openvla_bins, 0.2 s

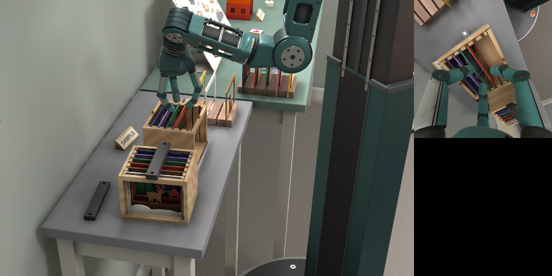R -71 -92 1562, 5 86 51, 28 48 -83, 36, tips 0 -28 153, 22 12 152, -23 13 153. Base. Camera 1673, 0 -86 -51

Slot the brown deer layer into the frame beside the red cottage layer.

143 107 147 132 153 145 56 128 129 128 128 128 128 129 128 128 128 128 128
